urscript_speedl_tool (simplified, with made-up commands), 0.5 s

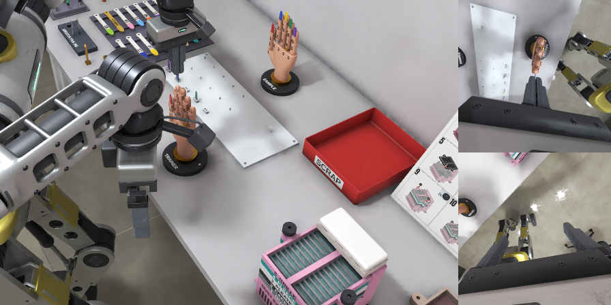R -89 601 486, 0 100 0, 10 0 -99, 110. L -69 704 923, 0 100 1, -84 1 -54, 1. Base. Camera 1758, 4 72 69, 100 -6 0

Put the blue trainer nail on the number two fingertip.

right: speedl(in_tool([0.000, 0.000, 0.000, 0.00, 0.00, 0.00]), a=5)
right: rq_move(0)
left: speedl(in_tool([0.008, 0.012, 0.009, 0.00, 0.00, 0.00]), a=5)
left: rq_move(255)
set_base([0.000, 0.000, 0.000])
